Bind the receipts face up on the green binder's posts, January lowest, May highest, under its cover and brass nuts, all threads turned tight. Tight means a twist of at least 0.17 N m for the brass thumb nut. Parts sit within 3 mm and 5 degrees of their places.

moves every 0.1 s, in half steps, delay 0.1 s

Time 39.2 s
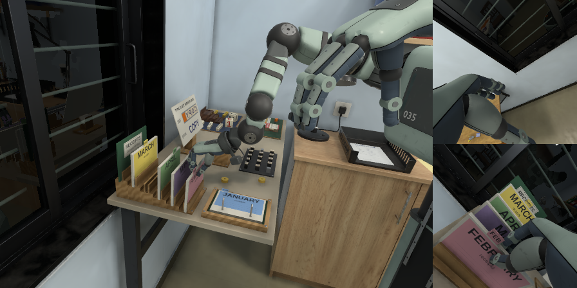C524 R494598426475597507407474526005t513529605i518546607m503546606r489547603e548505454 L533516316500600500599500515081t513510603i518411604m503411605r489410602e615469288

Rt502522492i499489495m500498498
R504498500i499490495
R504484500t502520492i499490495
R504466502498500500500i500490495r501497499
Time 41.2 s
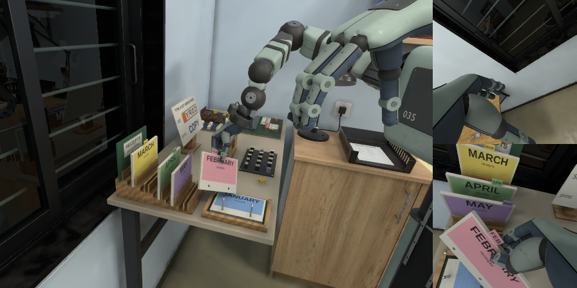C524 R512590434498584446432539563002t513531604i519546605m503546605r490545602e563502488 L533516316500600500599500515081t513510603i518411604m503411605r489410602e615469288

R525508513473518487500
R527508513473520485500
R527510513471520484500
R527510511471518486500
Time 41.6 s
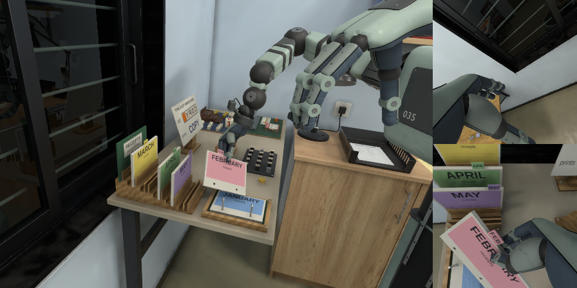C524 R517592437498572430447558562002t513531604i519546605m503546605r490545602e570507496 L533516316500600500599500515081t513510603i518411604m503411605r489410602e615469288

R527512511473518487500
R528514509473518485500
R526514509473518485500
R526516509473520487500
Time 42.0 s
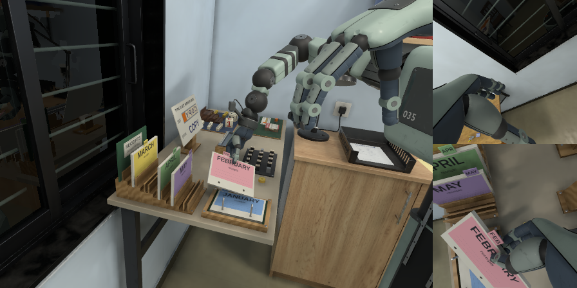C524 R522595438494556417462575554002t513531604i519546605m503546605r490545602e577512504 L533516316500600500599500515081t513510603i518411604m503411605r489410602e615469288

R526518507473520487500
R528520505473518487500
R526520503473518487500
R526522503473520487500
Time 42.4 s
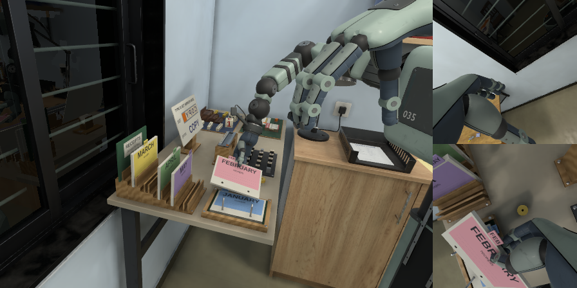C524 R527598440486539409478588542002t513531604i519546605m503546605r490545602e584517508 L533516316500600500599500515081t513510603i518411604m503411605r489410602e615469288

R526522503473520487500
R526522503473518487500
R520518501479514489500
R514512501484510493500t501518493i498489496r500497498
